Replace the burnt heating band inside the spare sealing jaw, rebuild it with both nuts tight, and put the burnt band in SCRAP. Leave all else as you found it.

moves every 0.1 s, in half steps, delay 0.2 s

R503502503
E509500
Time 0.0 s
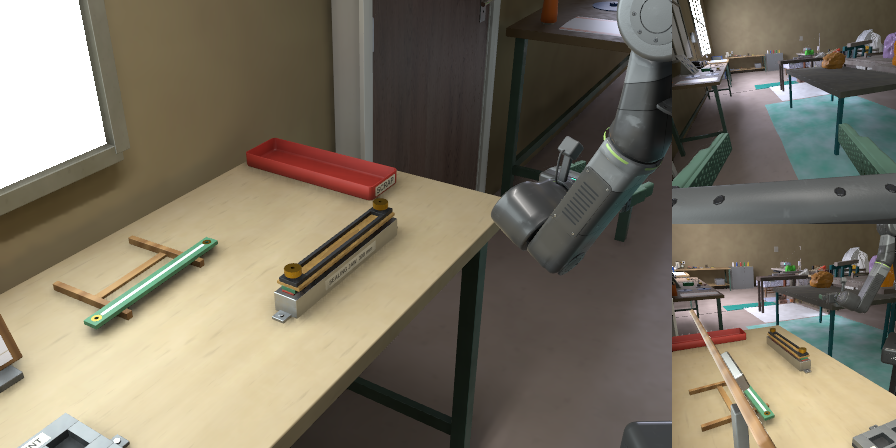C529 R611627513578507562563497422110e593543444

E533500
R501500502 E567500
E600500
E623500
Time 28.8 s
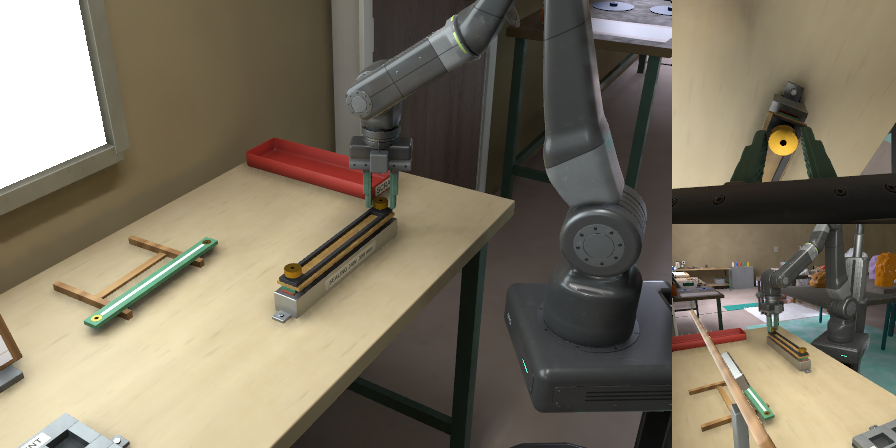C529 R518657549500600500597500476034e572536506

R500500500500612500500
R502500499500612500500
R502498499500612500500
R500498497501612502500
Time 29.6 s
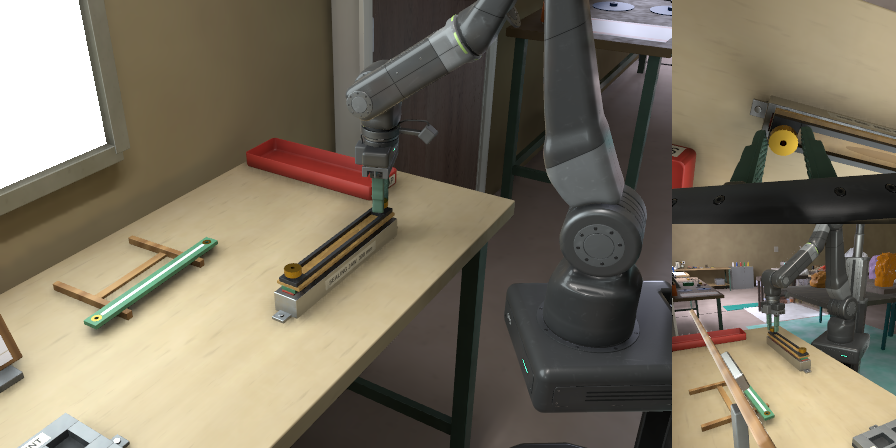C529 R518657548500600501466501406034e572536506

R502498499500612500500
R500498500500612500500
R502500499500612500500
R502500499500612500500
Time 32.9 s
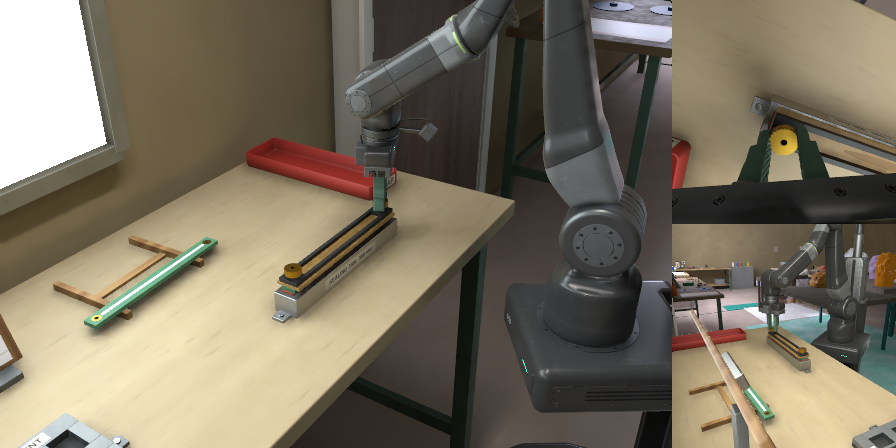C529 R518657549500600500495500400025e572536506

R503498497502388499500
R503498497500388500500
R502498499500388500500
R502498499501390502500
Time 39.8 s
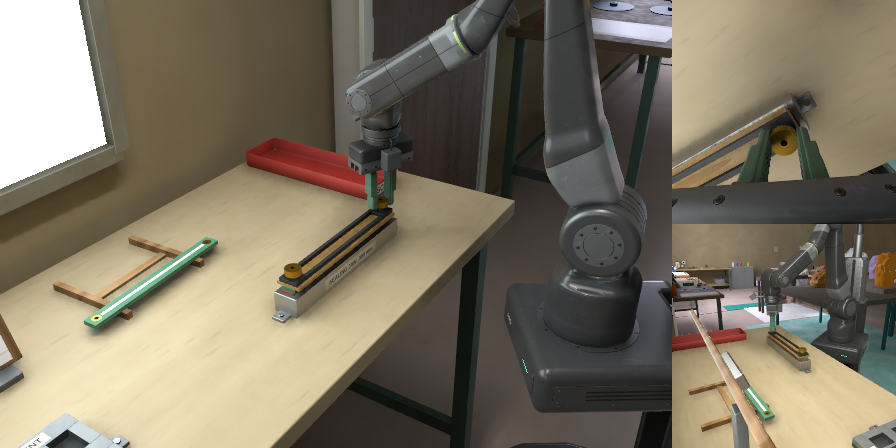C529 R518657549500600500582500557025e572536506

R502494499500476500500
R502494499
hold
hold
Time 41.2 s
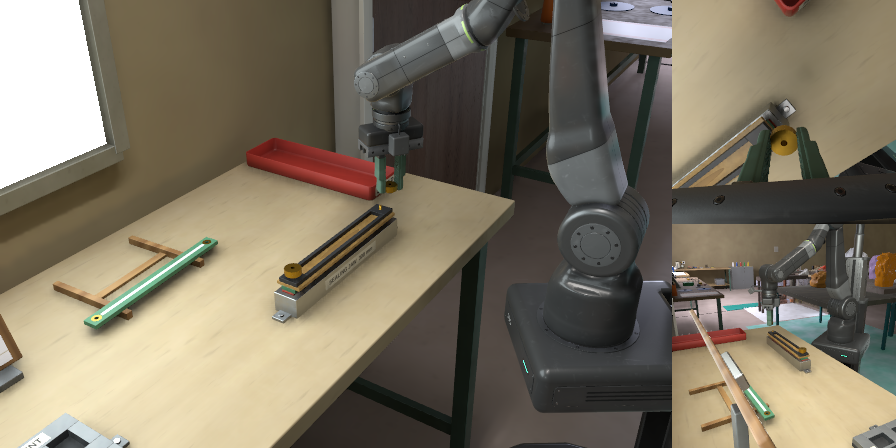C529 R524652557499600500597501526025e576535507

R522538529502608499500
R513552515500608500500
R506560508500606500500
R503554500503594500500
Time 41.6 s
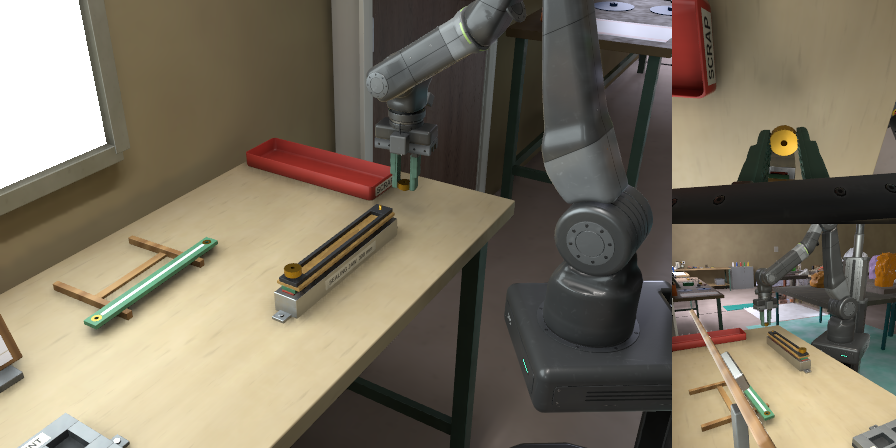C529 R531658567500600500585500448025e574537514

R502546499502574499500
R500534497500542500500
R502524499500516500519
R502512499
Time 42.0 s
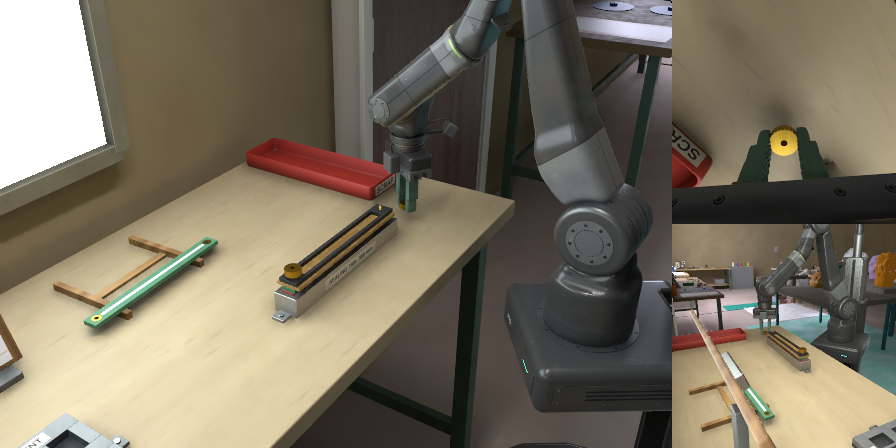C529 R532670568500600500532500405025e567540520

R500502497
hold
hold
hold
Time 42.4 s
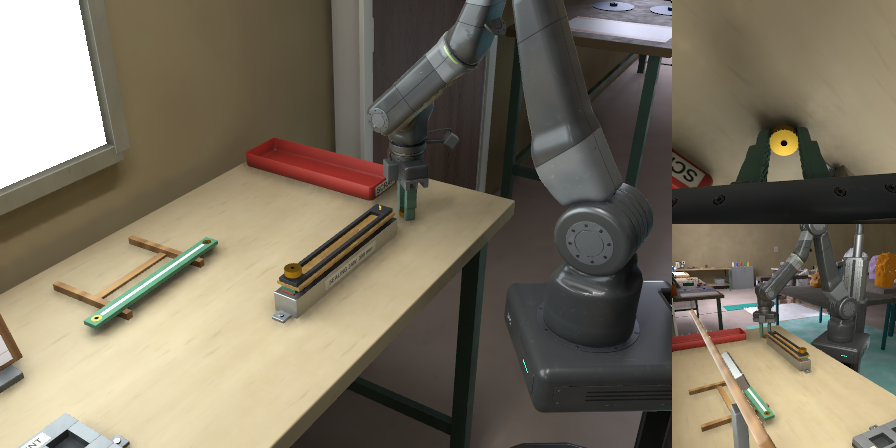C529 R532673568501600500525500403037e565542521

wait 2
R502484499
R502464499501506502500
R502434499501536502500
R499412496500570500500
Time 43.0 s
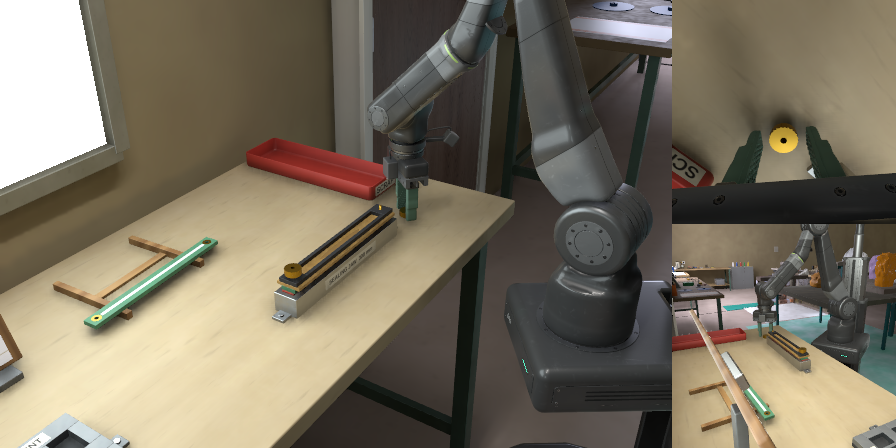C529 R532671568500600500525500403044e565541521

R489408481498592501500
R475422461498600501500
R458450438500598500500
R445476420500592500500
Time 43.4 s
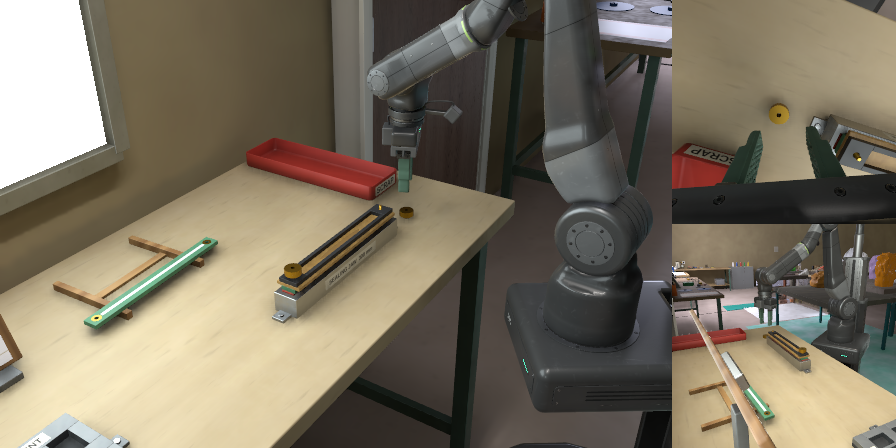C529 R530653566499600500472500404044e575536512

R439490413500588500500
R439494413498584501500
R439498413498582501500
R438498411498582501500
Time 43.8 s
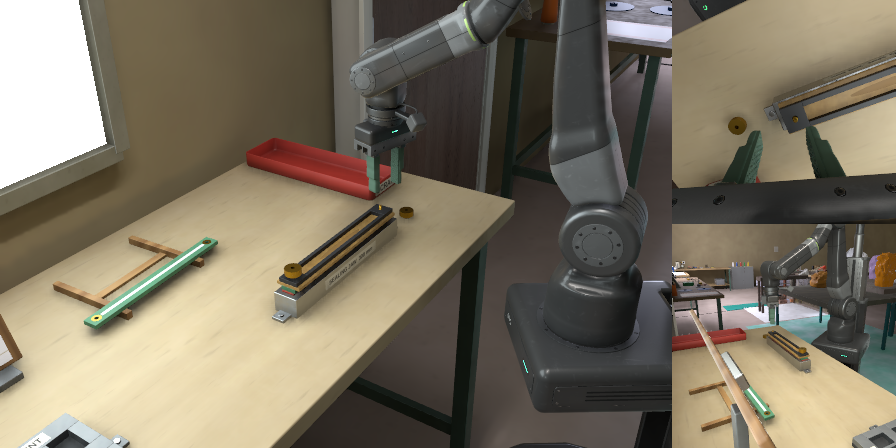C529 R518648549500600501417501444044e578534504

R438498411498584501500
R439498413498584501500
R439498413498582501500
R438498411498582501500
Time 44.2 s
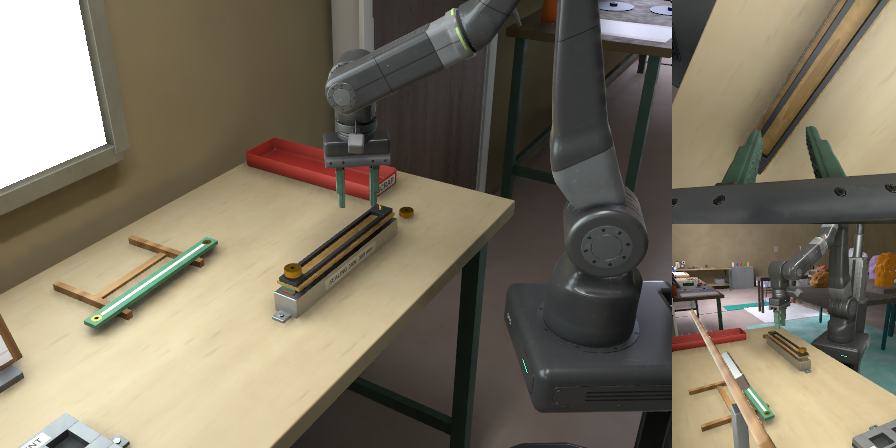C529 R505647530500600501400500502044e574535499

R438498411498582501500
R439498413498582501500
R440496414498582501500
R443496417498578501500
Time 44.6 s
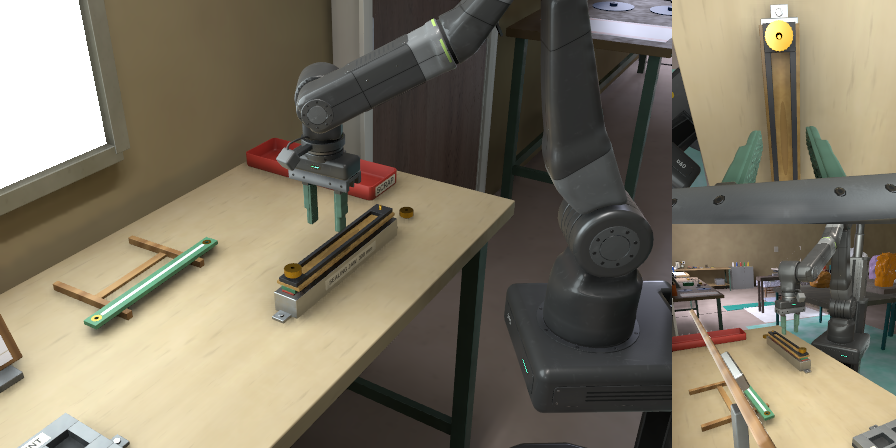C529 R491647511500600500419500559044e567536494

R456498433498564501500
R468498453500546500500
R486498478500524500500
hold
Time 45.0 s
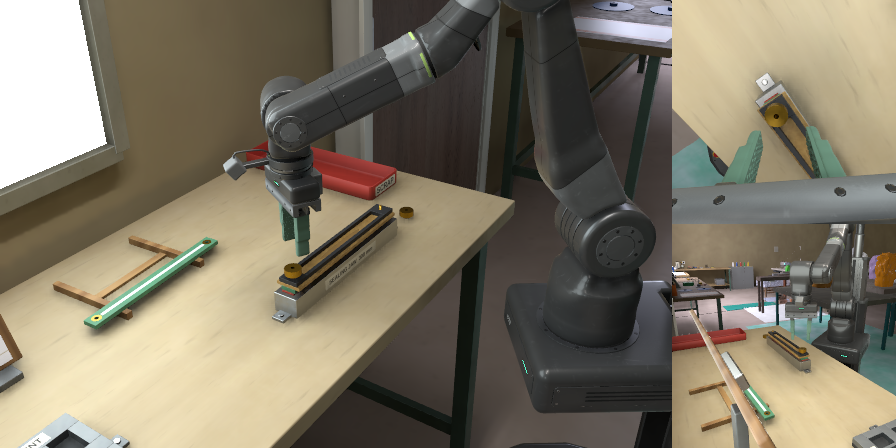C529 R480646495500600500460500592044e560539488

R503498500
hold
R501504502500500500496
R504526499
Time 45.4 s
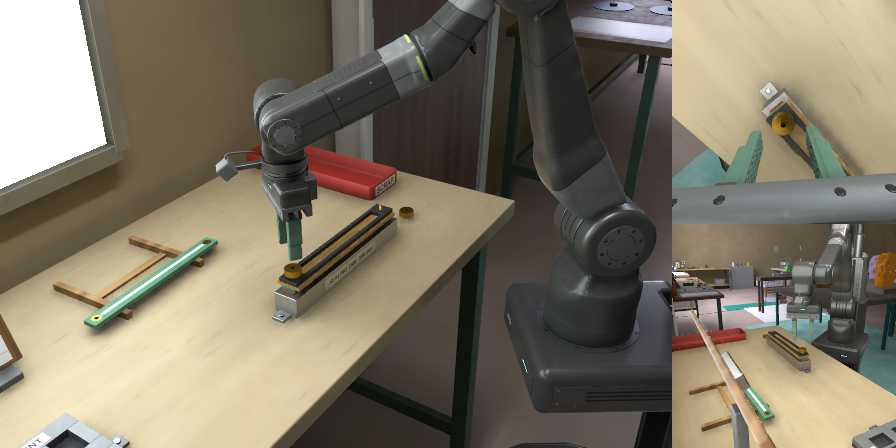C529 R479646493500600500466500594044e558540487

R506548498
R504550499
R503540500
R503522500500500503500
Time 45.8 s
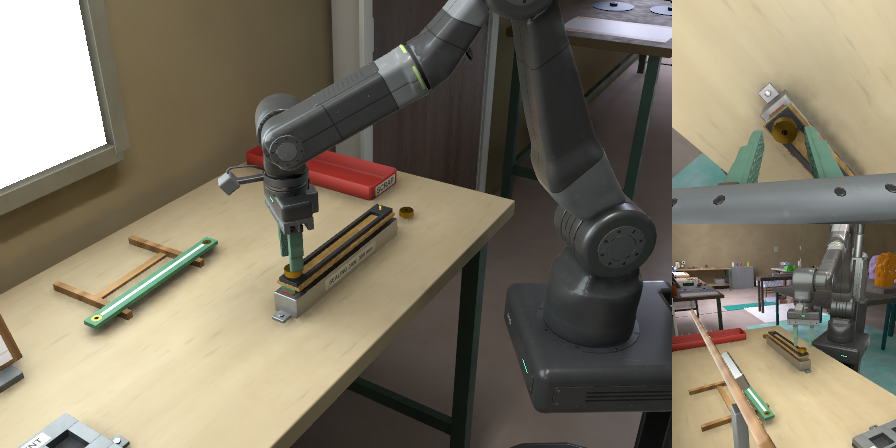C529 R479653493500600500466500594040e555541486

hold
hold
R501498502500500500460
hold
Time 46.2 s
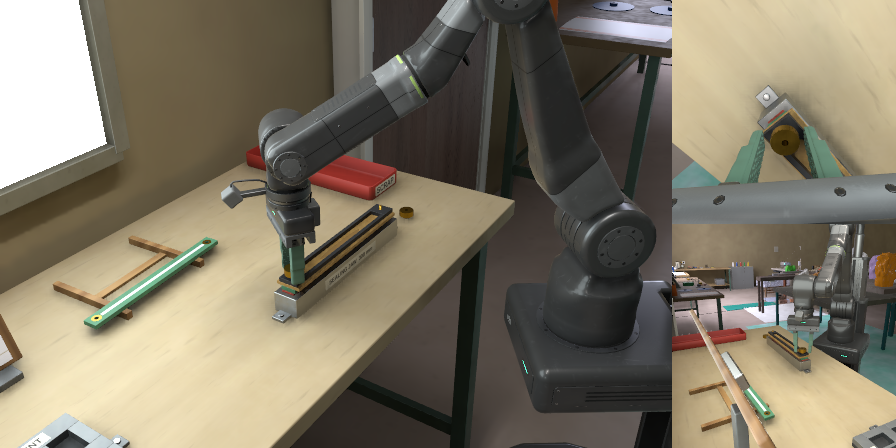C529 R479658493499600500466500594040e553542486

hold
hold
hold
hold
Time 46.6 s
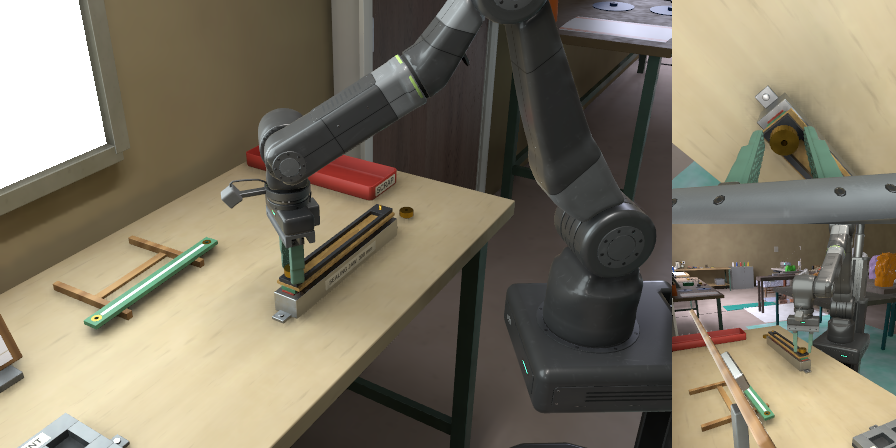C529 R479658493500600500466500594035e553543486

hold
hold
R502498499500454500500
R502498499500408500500
R502498499500390500500
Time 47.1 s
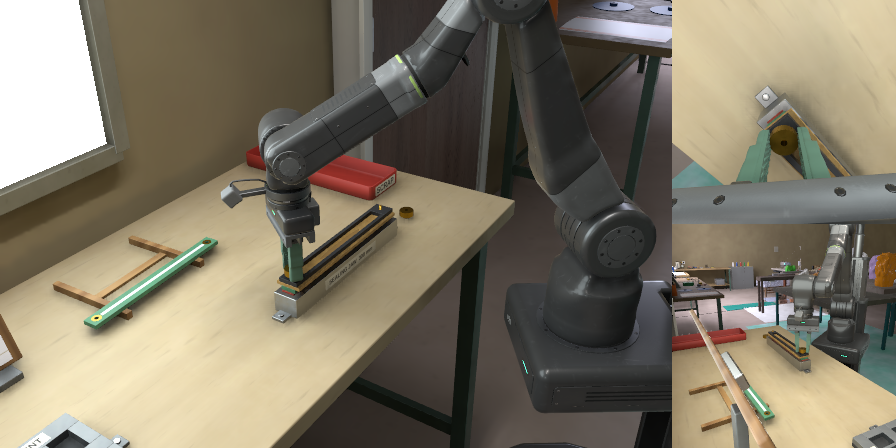C529 R479658493500600500462500593027e553543486

R503498500500390500500
R503498500500390500500
R503498500500390500500
R503498500502390499500
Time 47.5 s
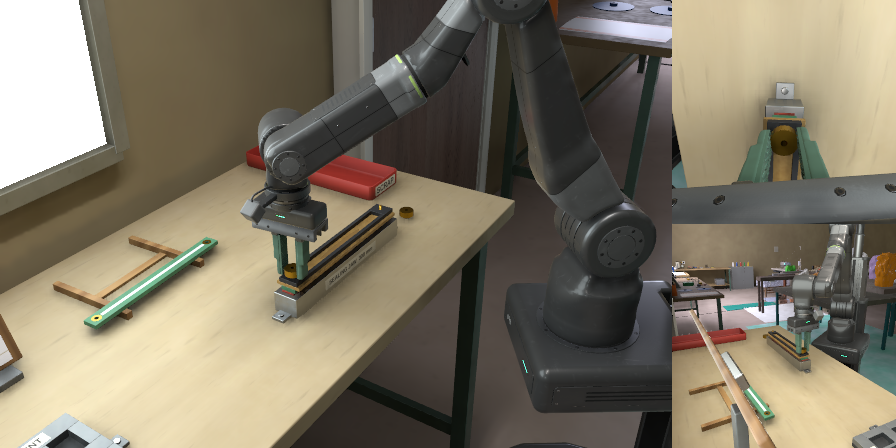C529 R479658493500600500407500537025e553543486

R503498500502390499500
R503498500500390500500
R502498499500390500500
R502498499501388502500
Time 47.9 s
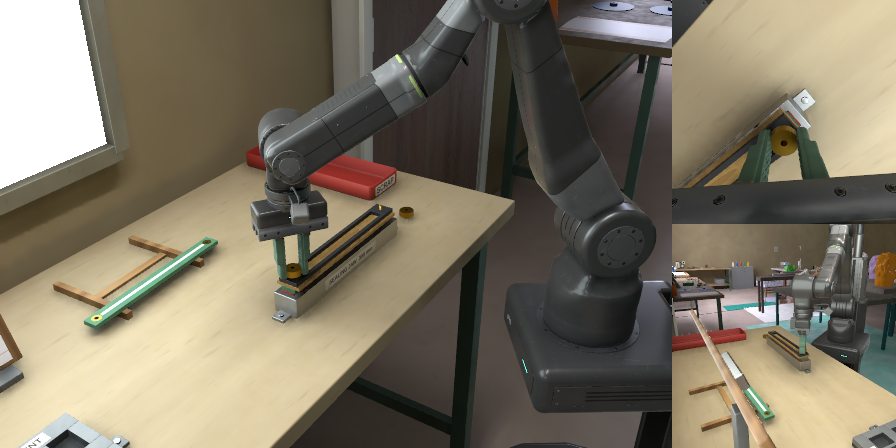C529 R479658493500600500410500457025e553543486

R502498499501388502500
R502498499501390502500
R502498499501390502500
R502498499501390502500
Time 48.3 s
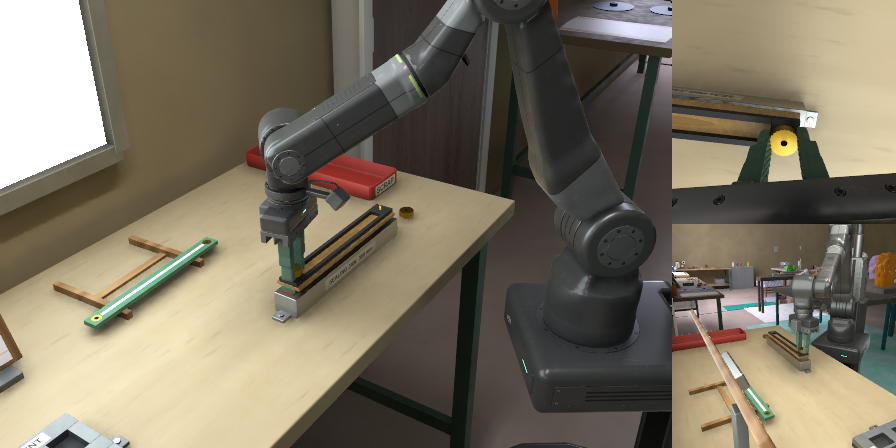C529 R480657493500600500471500404025e553543486

R502498499501390502500
R502498499501390502500
R502498499501390502500
R502498499501390502500
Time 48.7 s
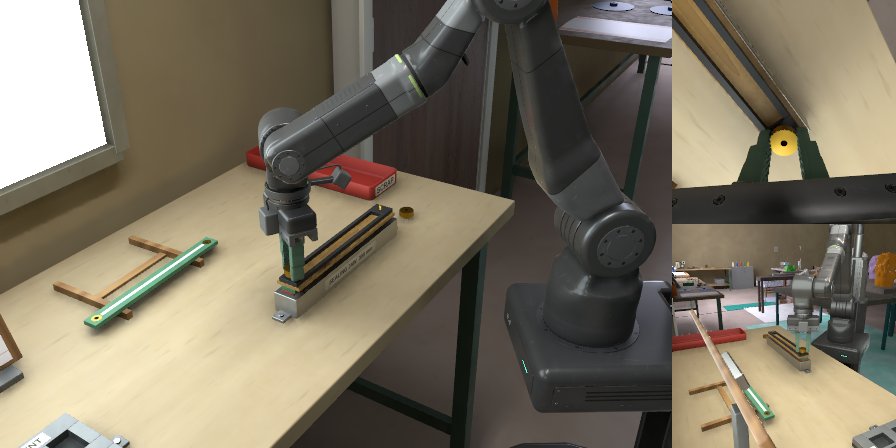C529 R479657493500600500551500414025e553543486

R502498499501390502500
R502498499501390502500
R502498499501390502500
R503498497501388502500
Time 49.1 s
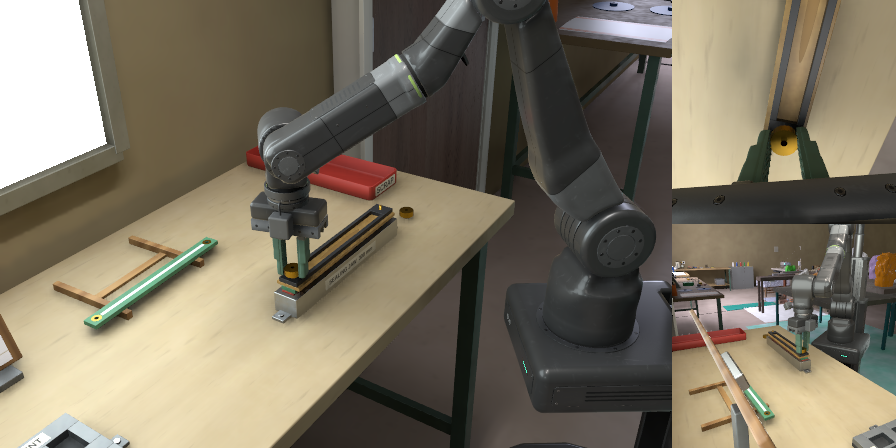C529 R479657493500600500598500479025e553543486

R503498497501388502500
R503498497500390500500
R503498497500390500500
R503498497500390500500
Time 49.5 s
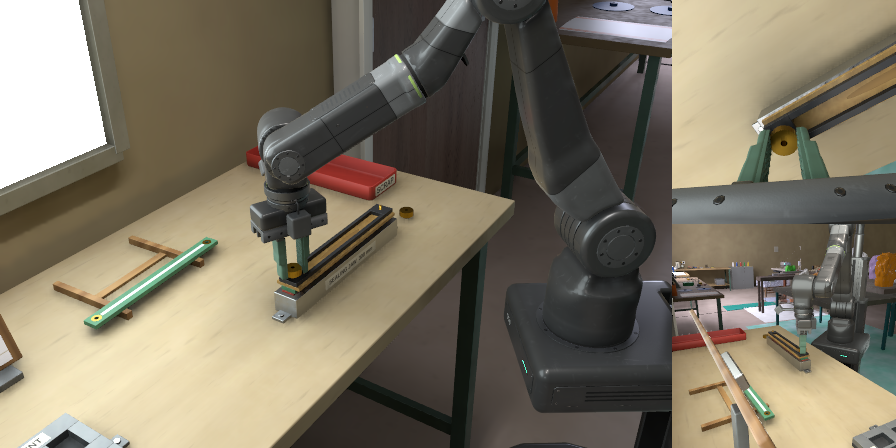C529 R479657493500600500581500558025e553543486

R503498497500396500510
R503498497500428500509
R503498497500464500500
hold
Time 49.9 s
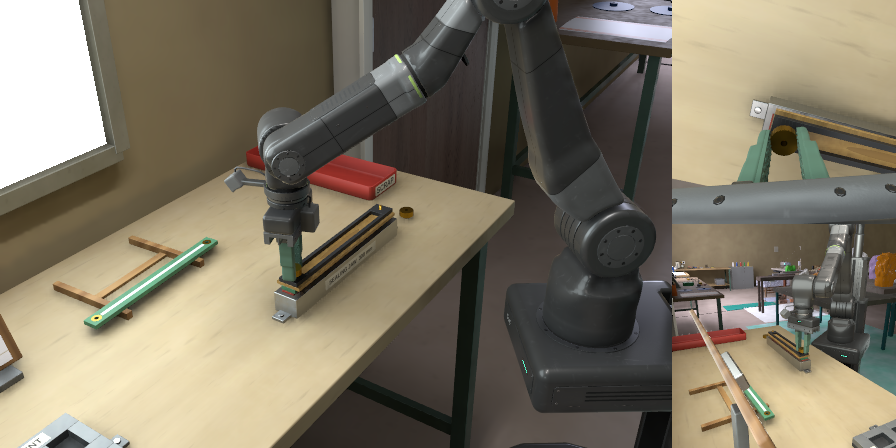C529 R479657493500600500518500598025e553543486

R503500500500498500500
R501500502
hold
hold
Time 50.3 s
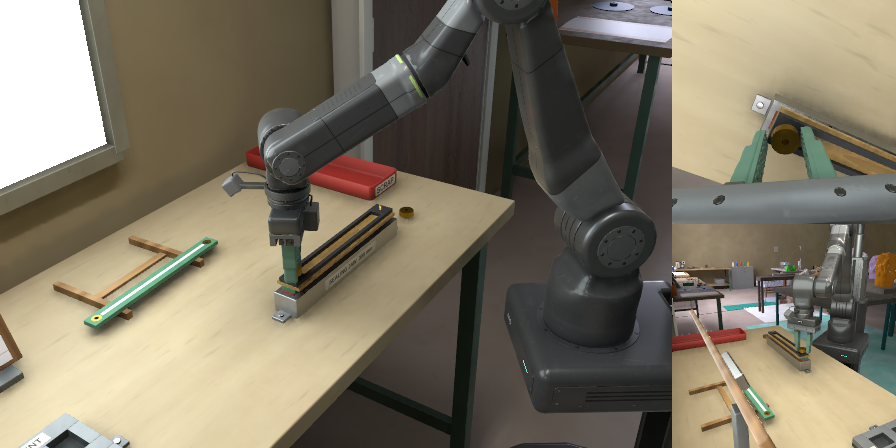C529 R479657493500600500508500600034e553543486

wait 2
R503498500500546500500
R503498500500592500500
R503498500500610500500
R500498500501612502500
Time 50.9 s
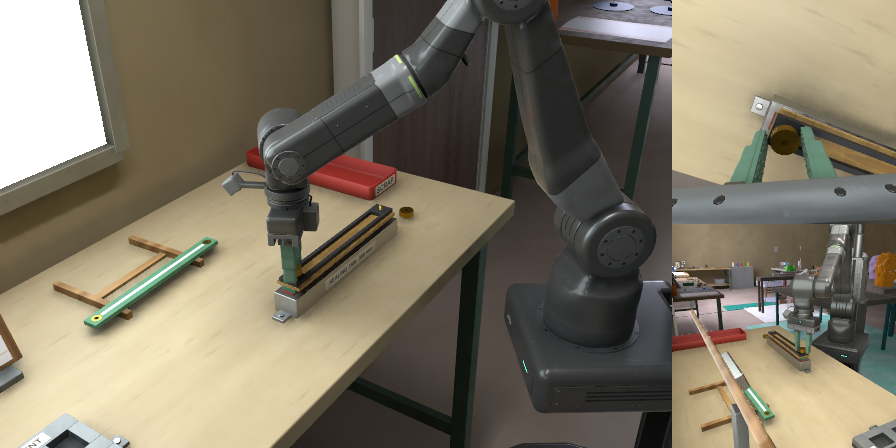C529 R479657493500600500522500598034e553543486

R500498500501612502500
R503500500498610501500
R503500500498610501500
R503498500500612500500
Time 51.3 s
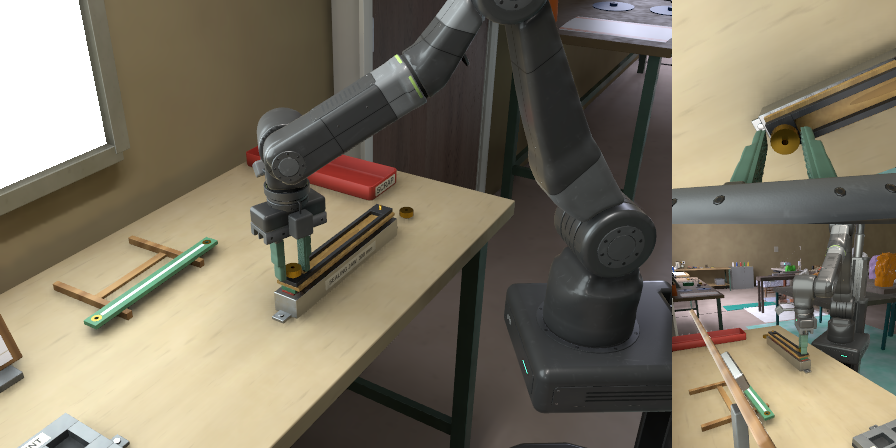C529 R479657493500600501587500550034e553543486

R503498500500612500500
R503498500500612500500
R503498500500612500500
R502500499500610500500
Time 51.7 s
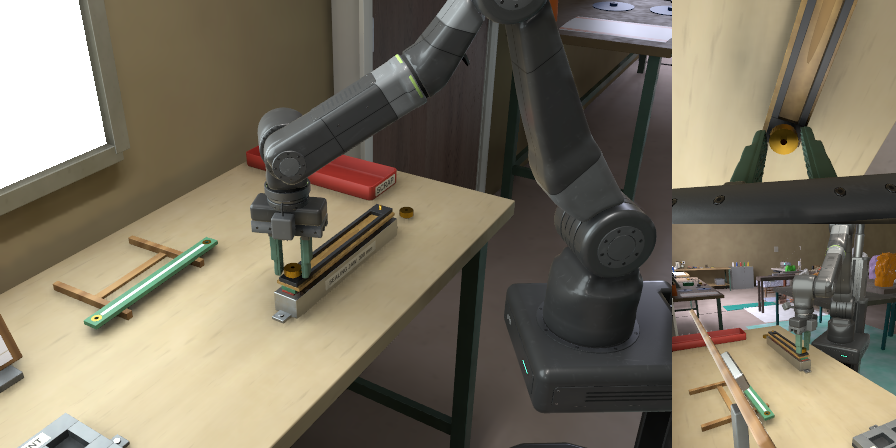C529 R479657493500600500595500469034e553542486

R500500500498610501500
R501498502498612501500
R503498500500612500500
R503498500500612500500
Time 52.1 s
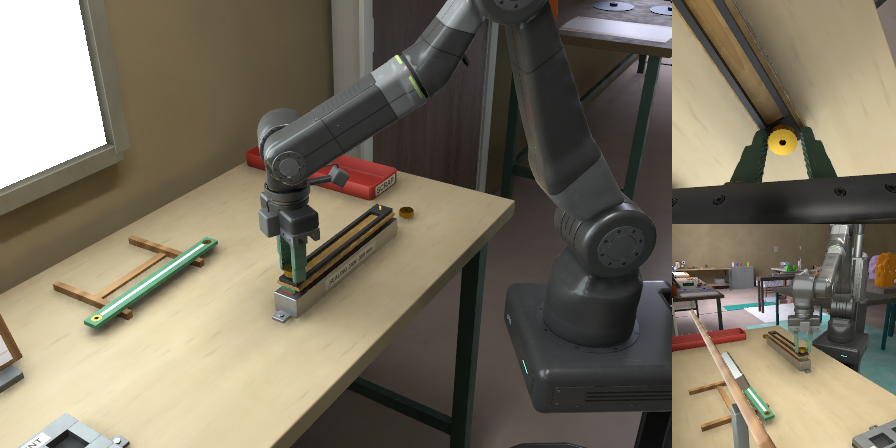C529 R479658493500600500541500409034e553543486

R503498500500612500500
R503498500500612500500
R502500499498610501500
R500500500498610501500
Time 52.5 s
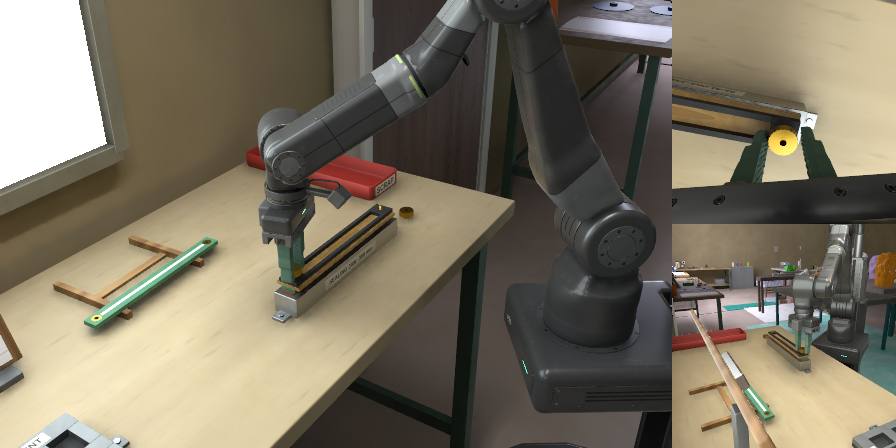C529 R479657493500600500460500409034e553543486

R501498502500612500500
R503498500500612500500
R503498500500612500500
R503498500498612501500
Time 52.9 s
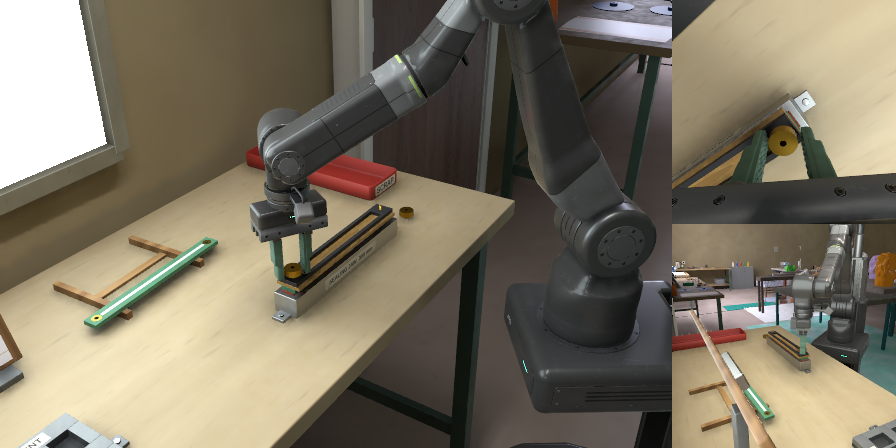C529 R479657493500600500405500468034e553543486

R503498500498612501500
R503498500500604500466
R503500500500572500500
R500500500501536502500
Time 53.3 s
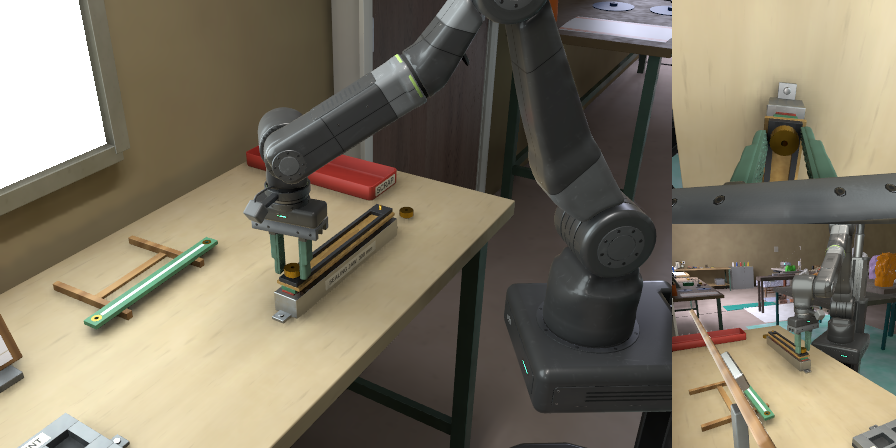C529 R479657493500600500413500550034e553542486

hold
R503498500500502500500
hold
hold
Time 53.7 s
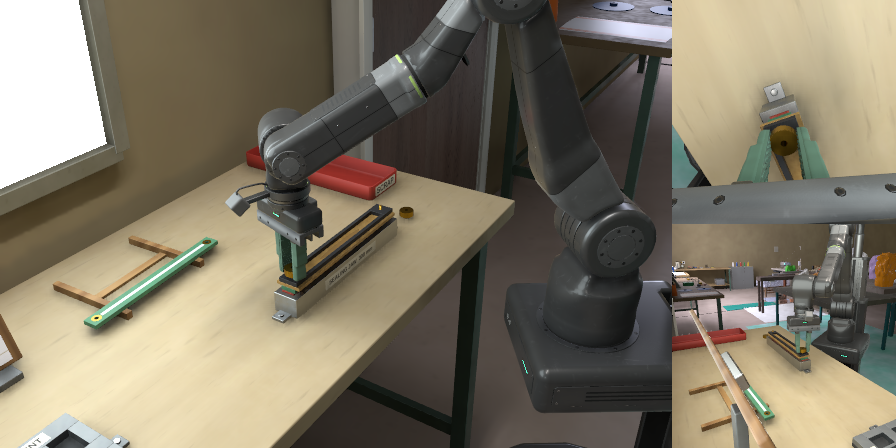C529 R479657493500600500435500576025e553543486

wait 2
R502498499500454500500
R502498499500408500500
R503498500500390500500
R503498500500388500500
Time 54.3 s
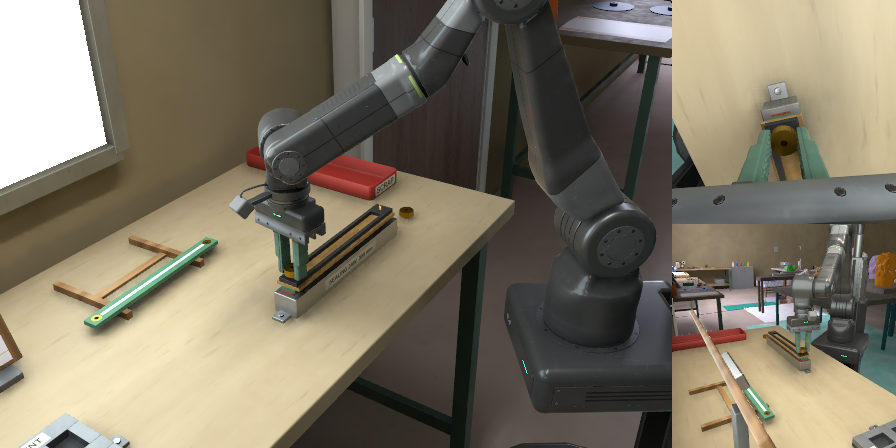C529 R479657493500600500420500559025e553543486

R503498500500388500500
R502498499500388500500
R502498499500388500500
R502498499501388502500
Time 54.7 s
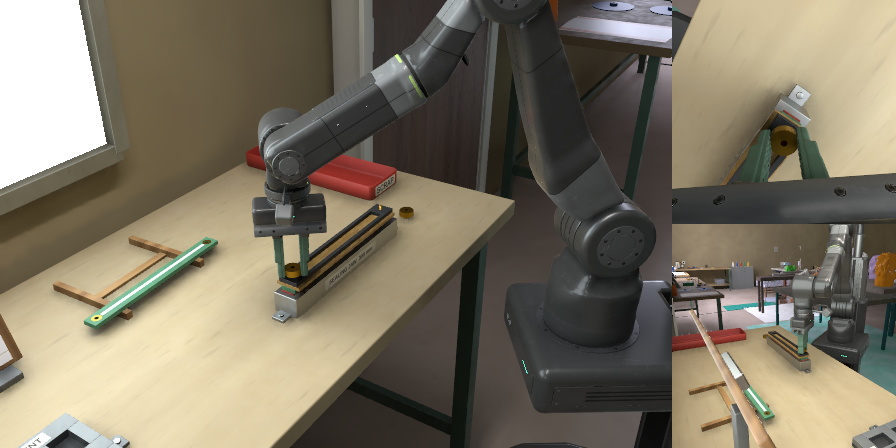C529 R479657493500600500402500480025e553543486

R502498499501390502500
R502498499500390500500
R502498499500388500500
R502498499501388502500
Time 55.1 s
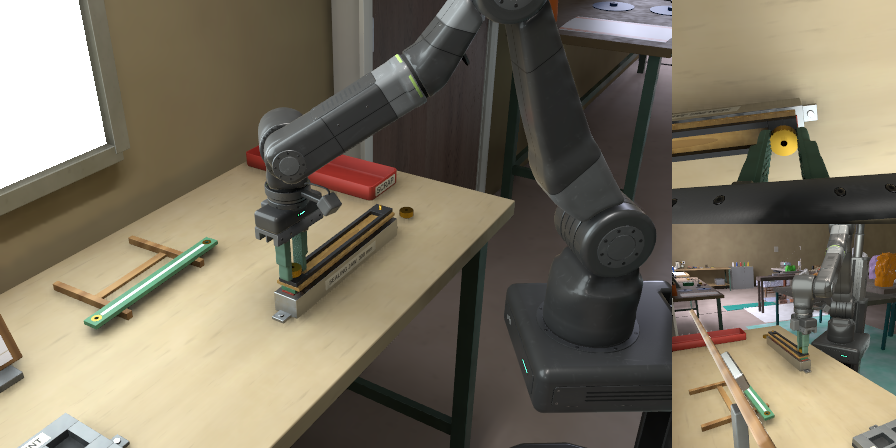C529 R479657493500600500448500414025e553543486

R502498499501388502500
R502498499501388502500
R502498499501388502500
R502498499501388502500
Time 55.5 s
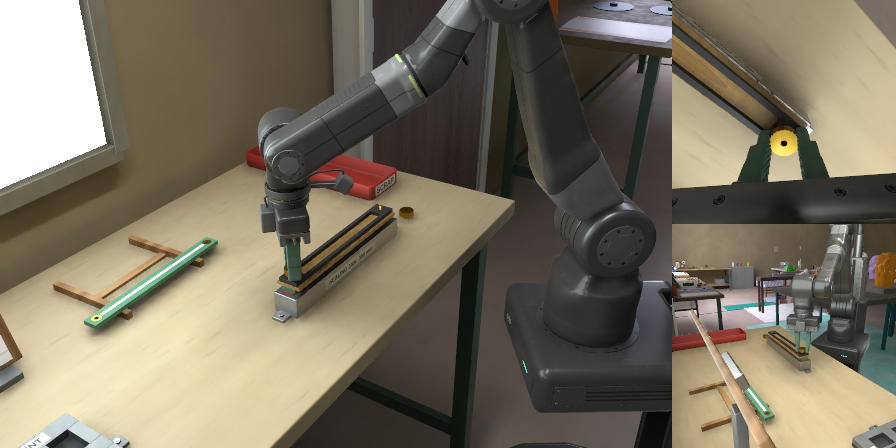C529 R479657493500600500529500404025e553543486

R502498499501388502500
R502498499501388502500
R502498499501388502500
R502498499501388502500
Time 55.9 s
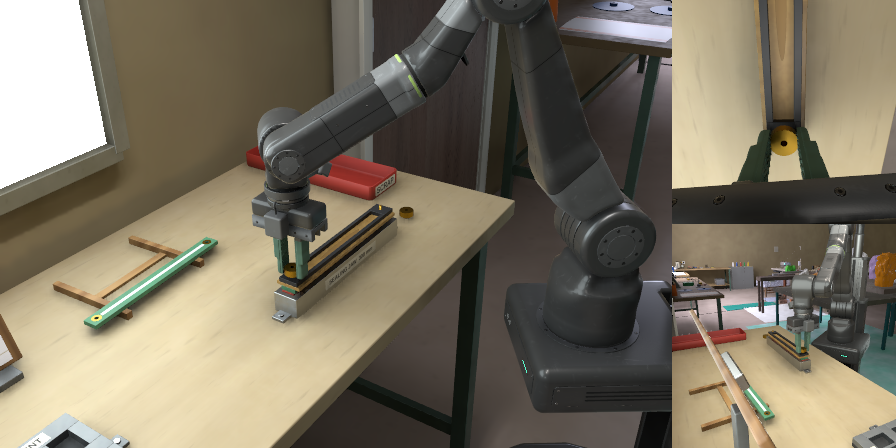C529 R479657493500600500591500458025e553543486

R502498499501388502500
R502498499501390502500
R502498499501390502500
R503498497500388500500
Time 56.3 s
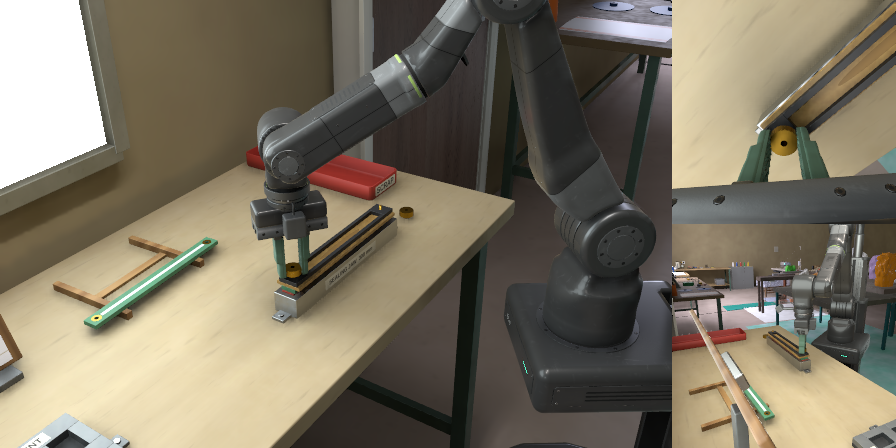C529 R479657493500600500592500539025e553543486

R503498497500388500500
R503498497500394500510
R503498497500428500509
R502498499500464500500
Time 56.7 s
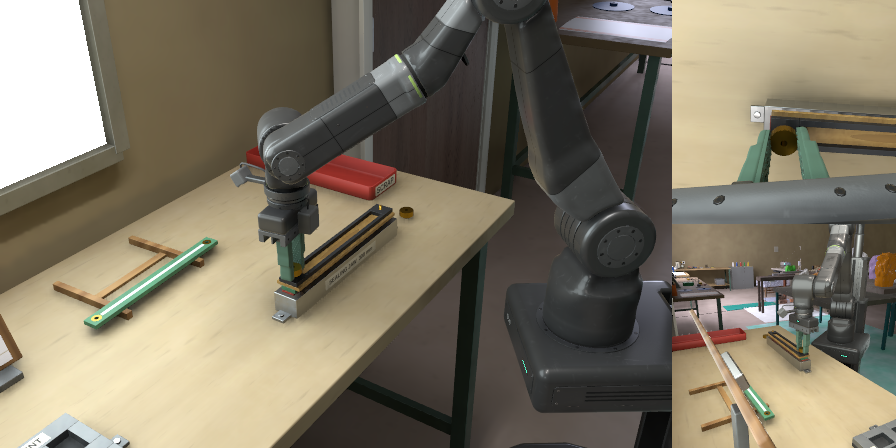C529 R479657493500600500534500594025e553543486

R502498499500486500500
hold
R503498500
hold
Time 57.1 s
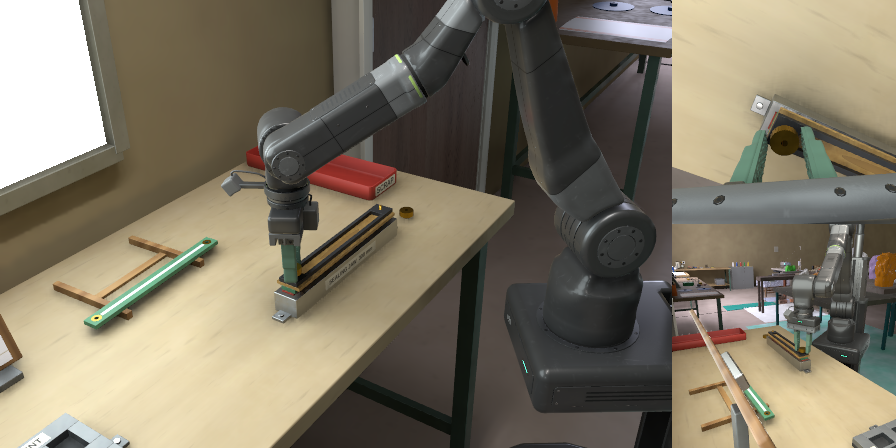C529 R479657493500600500508500600034e553543486

hold
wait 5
R503498500500546500500
R501498502500594500500
R501498502498610501500
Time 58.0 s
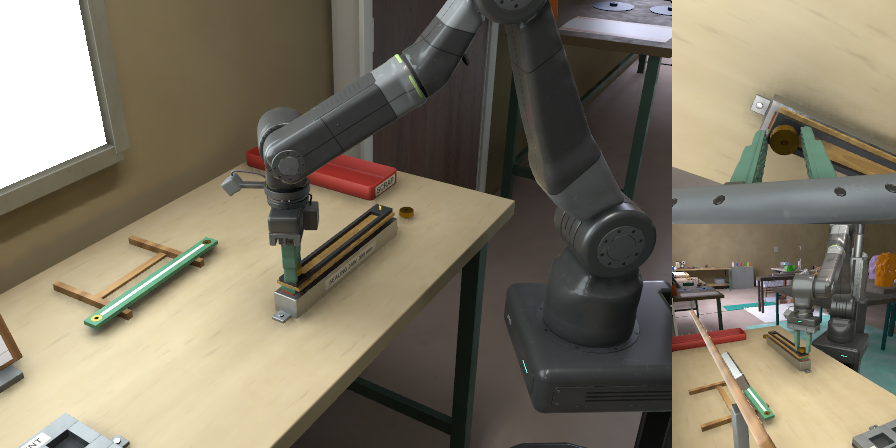C529 R479657493500600500512500599034e553543486

R503500500500610503500
R503498500500612500500
R502498499500612500500
R503498500500612500500
